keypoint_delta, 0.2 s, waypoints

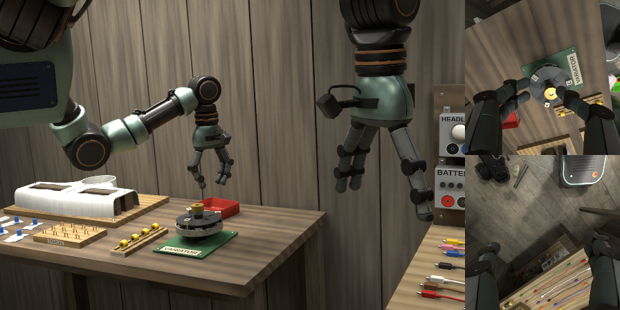R 172 202 670, 0 100 0, -39 0 92, 126, tips 0 -75 146, 12 74 147, -12 74 147. L -78 355 1388, 0 100 0, -80 0 -60, 38, tips 0 29 145, 12 -26 146, -12 -26 146. Base. Camera 1323, -1 21 98, 100 7 0

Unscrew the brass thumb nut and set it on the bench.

R500500500500499500500500500 L468508514487500503512500496t500504501i500495501m500495501
